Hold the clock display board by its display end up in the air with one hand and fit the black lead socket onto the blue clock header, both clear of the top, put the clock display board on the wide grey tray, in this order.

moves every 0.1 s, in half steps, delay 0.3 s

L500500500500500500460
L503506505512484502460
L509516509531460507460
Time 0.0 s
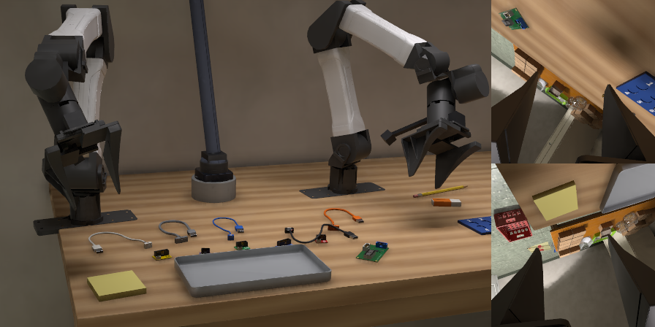C515 R441595539546577456583480552075 L593599605497574433583539540075

L509524505549440507480
L507526493562426503500
L506522471564420491500
L501514452558416476500
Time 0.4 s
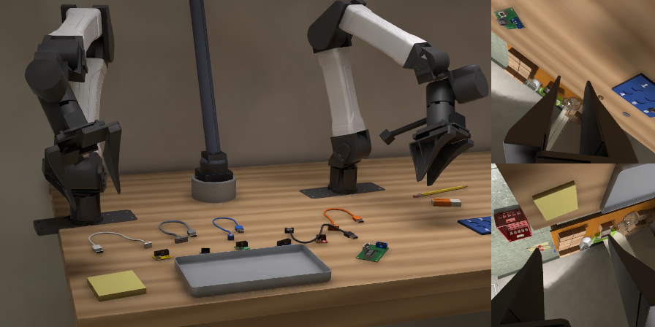C515 R441595539546577456583480552075 L592600605501579439579537550027

L490504432546416460500
L478492414530420444500
L460482399508430432500
L441476389488442428500
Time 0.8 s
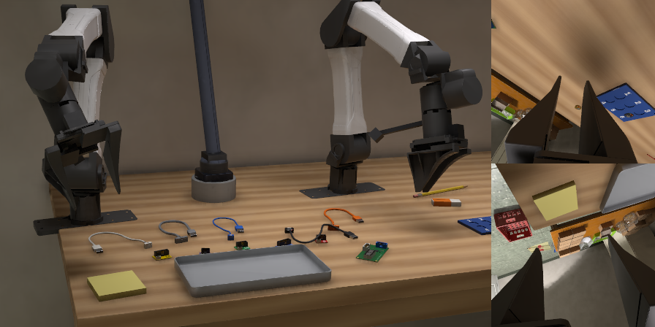C515 R441595539546577456583480552075 L588604596518592466563516576027

L422480384471458433500
L408488384461474446500
L416512407464486458500
L438540443476492470500
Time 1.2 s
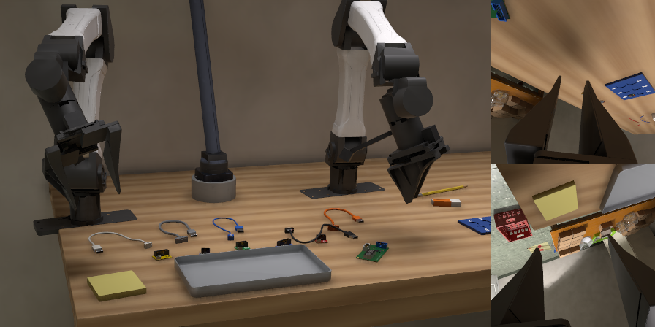C515 R441595539546577456583480552075 L573603578551582474547498588027

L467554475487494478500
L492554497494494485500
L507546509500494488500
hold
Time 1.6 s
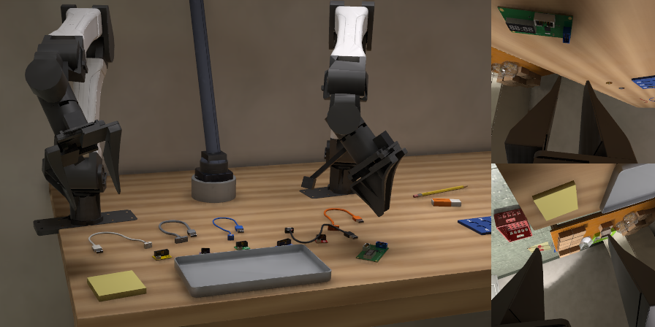C515 R441595539546577456583480552075 L561606569561572467547501588027

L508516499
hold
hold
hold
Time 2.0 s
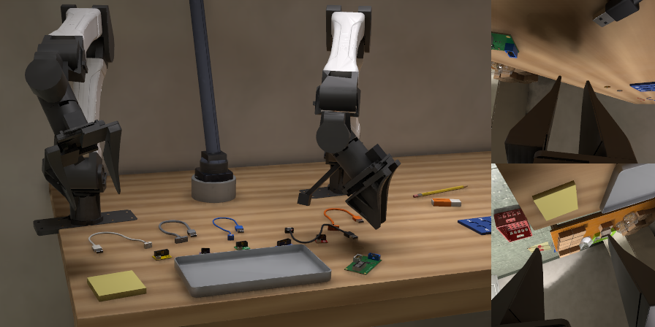C515 R441595539546577456583480552075 L562611571564570468546499589027

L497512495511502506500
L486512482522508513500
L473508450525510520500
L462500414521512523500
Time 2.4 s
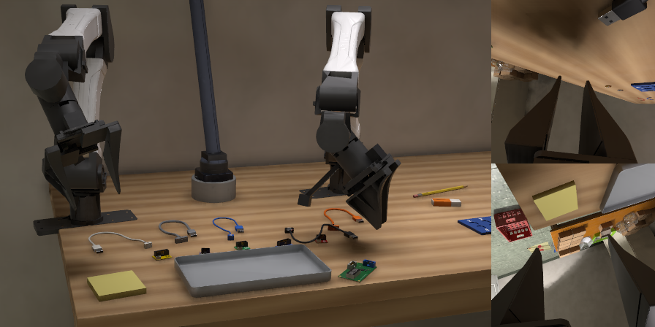C515 R441595539546577456583480552075 L562611570564570468546499589027

L461500404515510522500
L466508414512510518500
L476514440512508514500
L487518462
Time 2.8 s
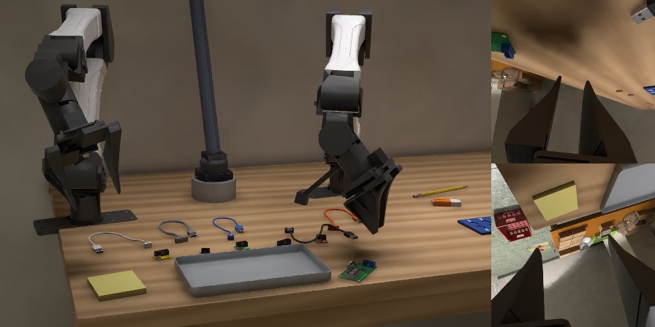C515 R441595539546577456583480552075 L558610558557576469549499587027

L495516479
hold
L500510500508502503500
hold
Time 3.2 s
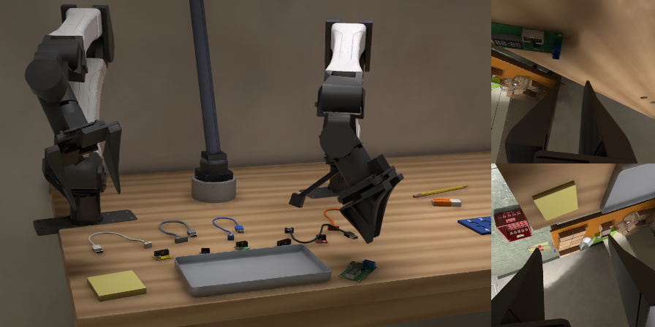C515 R441595539546577456583480552075 L555611549552580469552500586027

L500510500504500503500
L497516481492498501500
L493526465480494499500
L490540460478494499500
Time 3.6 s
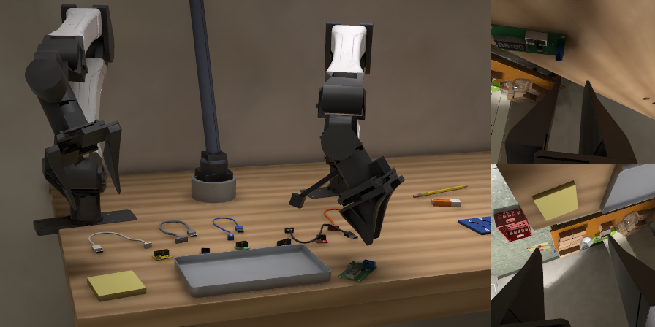C515 R441595539546577456583480552075 L555611549552580470552499586027

L492556469482494497500
L497558481
L497556490
L500548498499498496500
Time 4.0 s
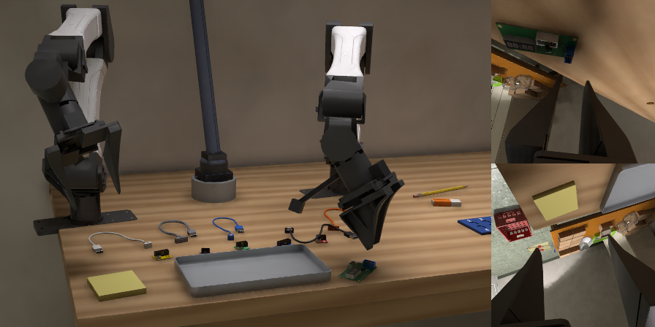C515 R441595539546577456583480552075 L554613546552578465551505586027

L502538500
hold
L500524500501498496473
hold
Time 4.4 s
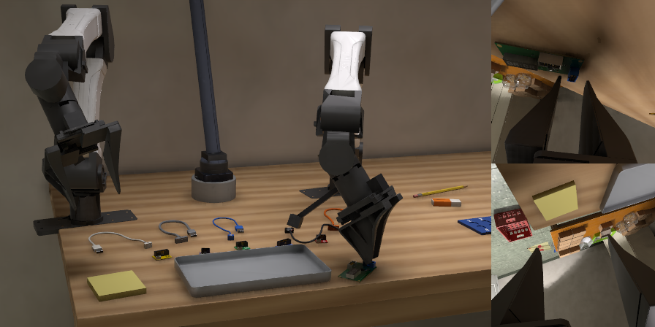C515 R441595539546577456583480552075 L554618545552577464550507586027

hold
hold
hold
hold
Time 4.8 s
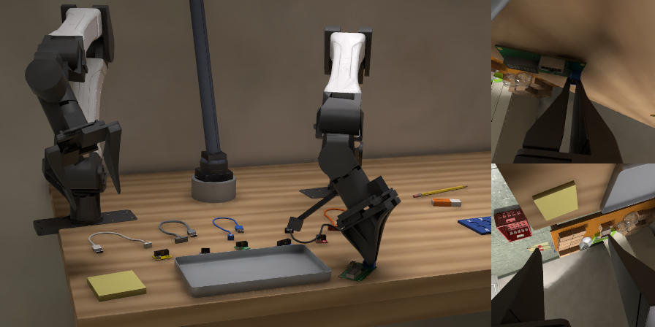C515 R441595539546577456583480552075 L554619544552577463550508586008

R519496497488480498461 L498486514510506499500
R537494495478460499500 L493450523516514504500
R559488494466440497500 L477418531524532514500
R579482497460426496500 L459392533527550524500
R591476503454418495500 L442378538523566534500
R598470508451414493500 L436384549523578538500
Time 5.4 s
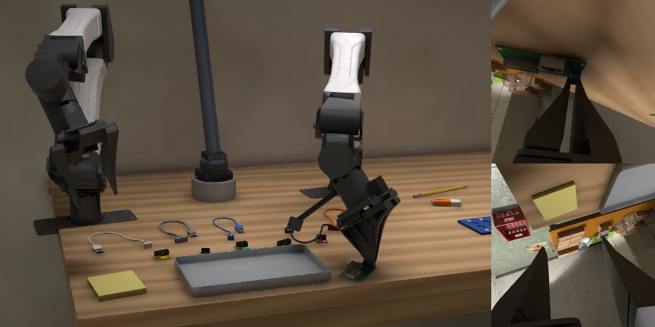C515 R443594538549576457580482558041 L554618546552578465551505586008

R601468516447412490500 L438412568525586540500
R602468523445412488500 L440444580527592538500
R603468529443412486500 L438460582523596538500
R602464535442412484500 L436464582517598537500
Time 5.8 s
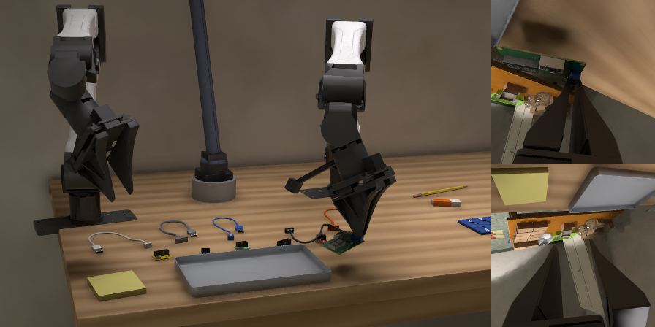C515 R457591540566567466549496587036 L546602550528588461574506567008

R601458541440414481500 L432462581509600538500
R598454548438414479500 L432454577501600538500
R597450558439416475500 L435448574492598539500
R596448566439416473500 L439444572486596540500
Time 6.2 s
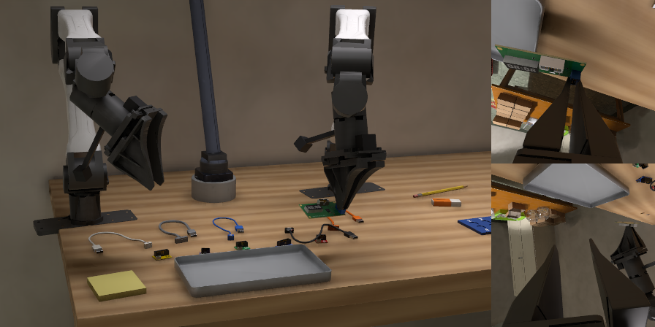C515 R469588544579558480516512598036 L540598558502593464592513538008

R593448572440418469500 L443444571480594542500
R590444578440420467500 L445446571474594541500
R585442585441420463500 L447444571468592542500
R580442592441422459500 L448440569463590543500
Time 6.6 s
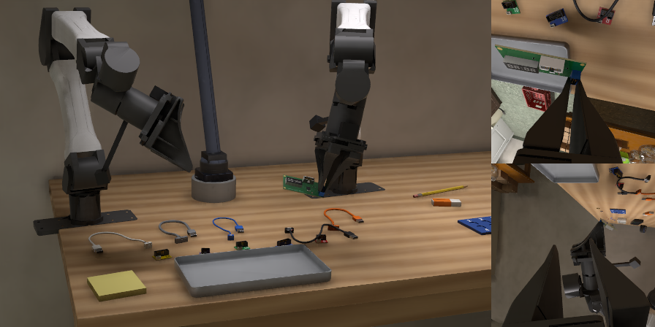C515 R482582552588548499481537591036 L531592567472590467596529497008

R575440600444424456500 L448436565460584543500
R566442604446426454500 L451432562456578542500
R554444605452432455500 L456436556456570540500
R542448599458438458500 L462440553458560536500
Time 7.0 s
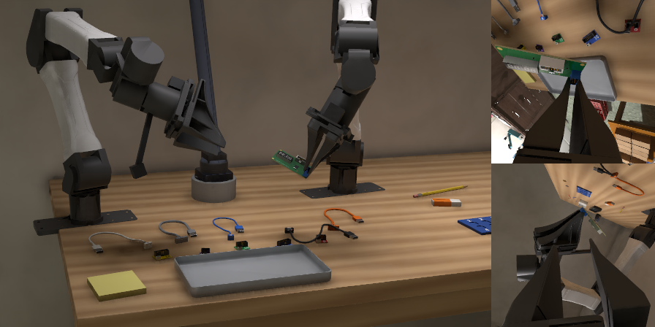C515 R494575564590537522458561567036 L525585575445579472581541457008

R532456589465448463500 L471448546465548531500
R521464576472458468500 L478458541472538526500
R516472559479468475500 L485470534479528519500
R510480544487478480500 L492478527486520514500
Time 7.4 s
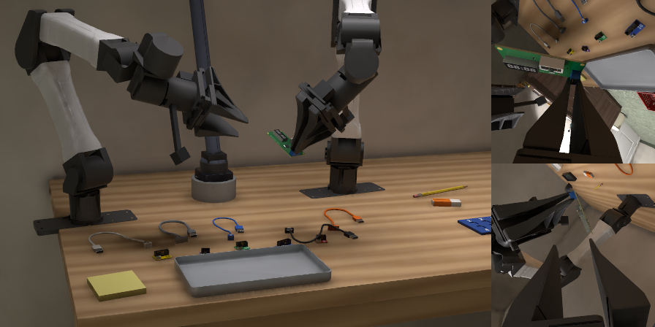C515 R502569578585528544454580539036 L519577582426564478556541428008

hold
R504492517493490491500 L498490516
hold
hold
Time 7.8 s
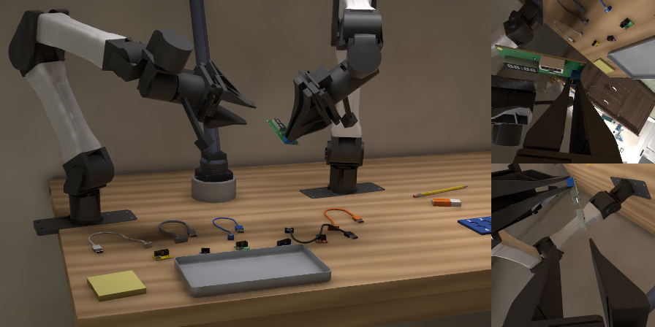C515 R505566587581524554457587525036 L517573585419555482543537418008

R520502499497502493500
R540508492497508493500
R555522496499510496500
R560540503
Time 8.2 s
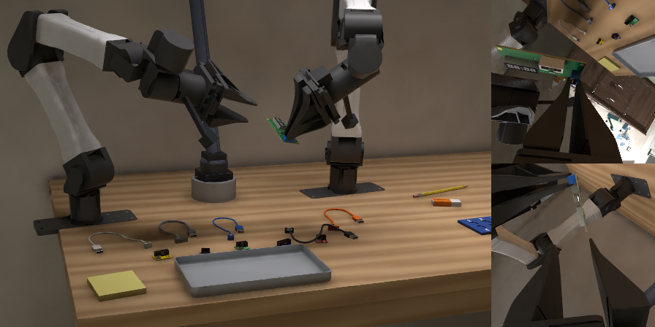C515 R505565587580524554458588523036 L517573585418555482542536417008

R561544515502508500500
R559542529502504500500
R554532534500502498500
R548524533500500498488
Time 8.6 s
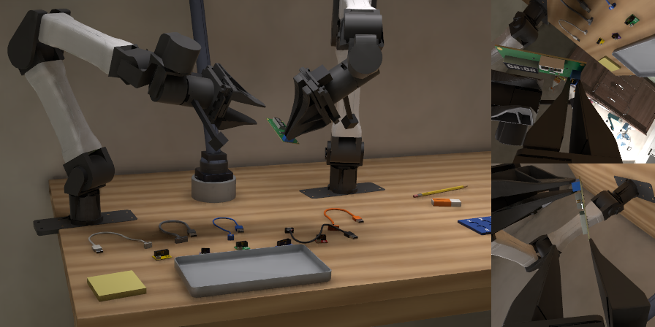C515 R511568589581523554459588523036 L517573585418554482542536417008

R537516525500500498500
R526512516
hold
R510508503
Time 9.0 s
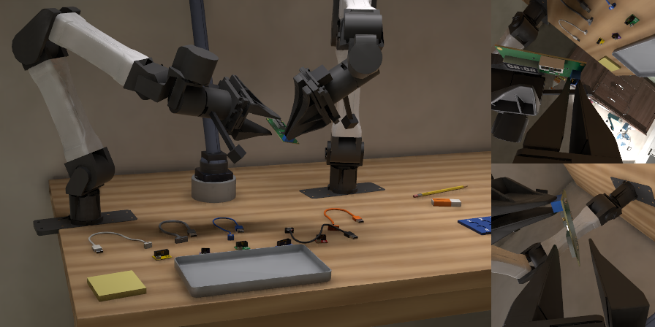C515 R518574595579524556458588523024 L517573585418554482542536417008

hold
hold
hold
R502514500502500502476
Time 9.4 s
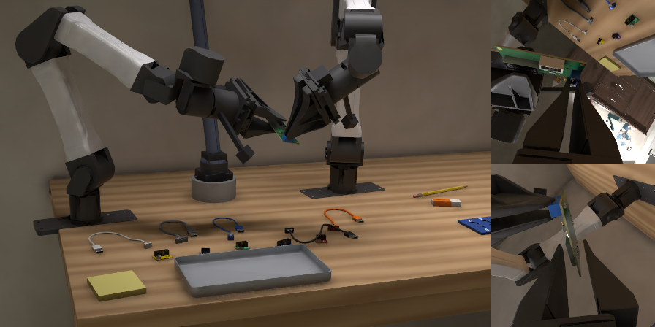C515 R520573596580522556459588523024 L517573585418554482542536417008

hold
hold
hold
hold
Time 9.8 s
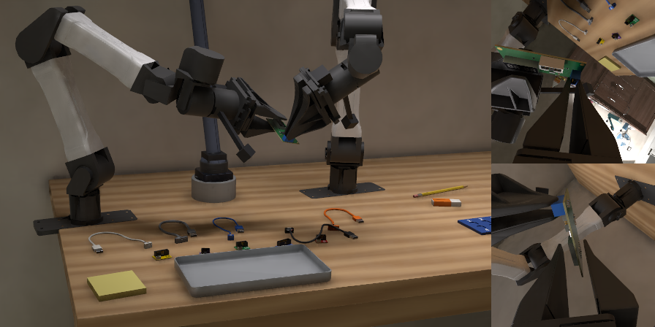C515 R520574596580523556459588523010 L517573585418554482542536417008

hold
R502510498 L499494524503506505526
R501510496 L500494530504508503500
L513482524
R501508496500502502500 L531466510500504500500
R502516488499506504500 L568450488493486491500
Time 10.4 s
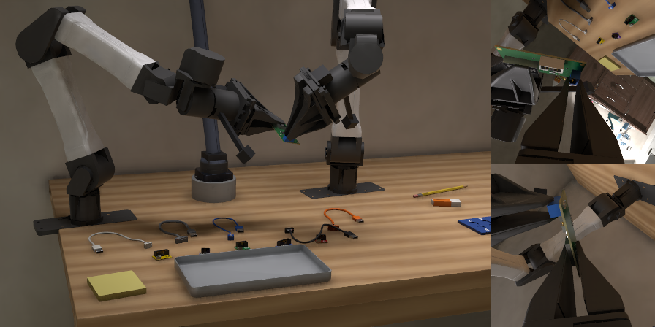C515 R521574596580523556459588523009 L517573585418554483542537417031

R503522476499516508500 L603450472490466482500
R506522446494532513500 L623510489505440464500
R506520416491548521500 L623576516520420448500
R500522389488564529500 L586612535529412441500
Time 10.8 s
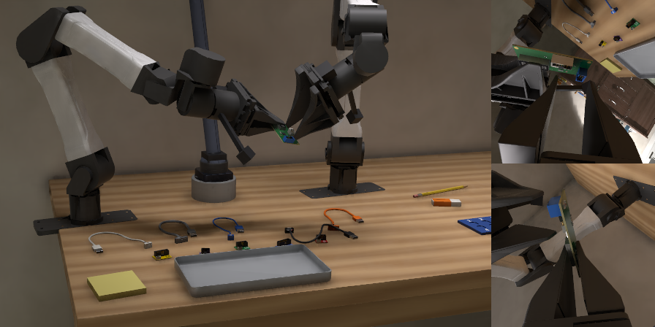C515 R521574596580523555459588523009 L523569586419555481543535417034

R491518367485576532500 L550626529529408439500
R477508353481586534500 L524610501514406441500
R457506346477590535500 L508588475498402445500
R433500345474594539500 L498562457478396454500
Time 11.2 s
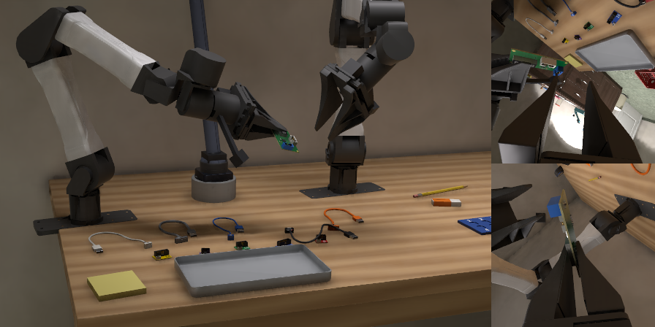C515 R521577587586531539457586527009 L537577590440572466572530437034

R413488348472596538500 L488540446461394464500
R397472356471594536500 L474522444447398478500
R390460367469590534500 L463512448437408491500
R385454385471584530500 L456506455435422505500
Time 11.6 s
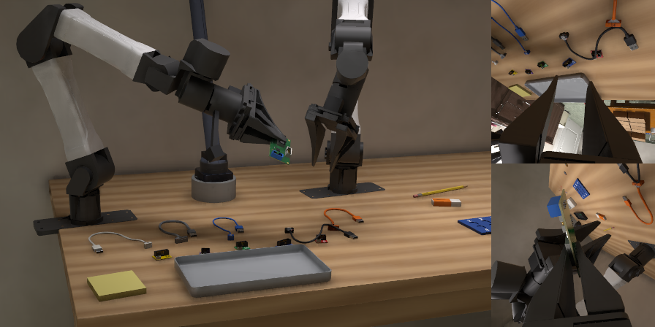C515 R518578569589546502456583535009 L534593593475587457594511467034

R389452401472574528500 L450508467438438511500
R400454423477562523500 L456524480450456513500
R415454441481550518500 L469540493464472509500
R435460458486538512500 L486546498477482505500
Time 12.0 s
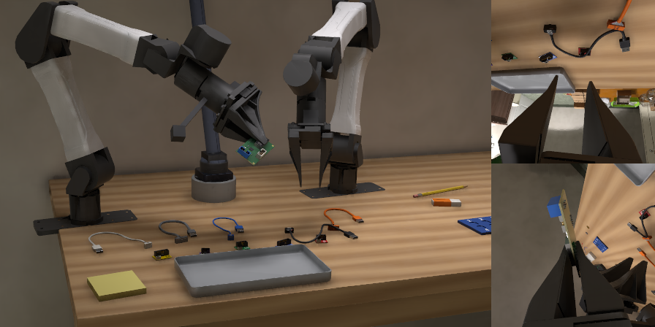C515 R506574552575556464459582540009 L526599590500577436600499499034

R452464471489526506500 L500542500488488502500
L503528494492490501500
R475478488
hold
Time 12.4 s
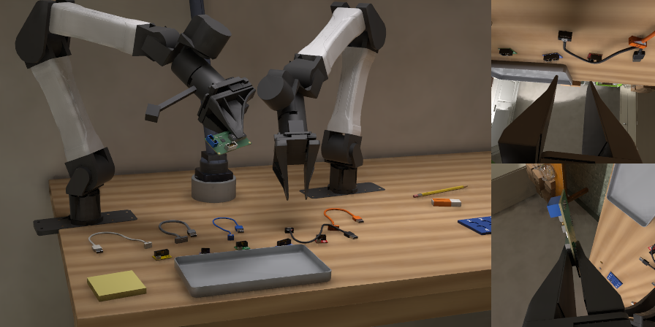C515 R497569544560558445460582542009 L522605591506568426600501510034

hold
L479504479496498512500
L461506464499498520500
L454518455501498522500
